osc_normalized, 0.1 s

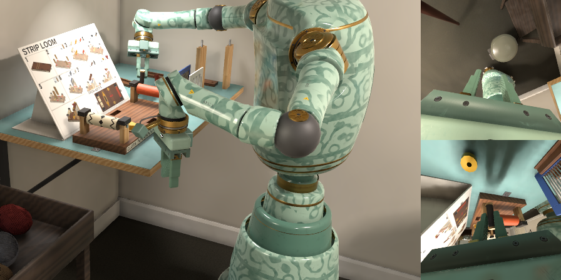R 451 -505 104, 5 62 -78, -100 1 -5, 14. L 431 325 125, 0 0 -100, 26 -97 0, 43. Base. Camera 568 1489 741, -17 -90 -40, -98 16 7

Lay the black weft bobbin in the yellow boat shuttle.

[0.018, 0.056, 0.123, -0.054, -0.049, 0.034, 1.00, 0.000, 0.000, 0.000, 0.000, 0.000, 0.000, 0.22, 0.000, 0.000, 0.000]
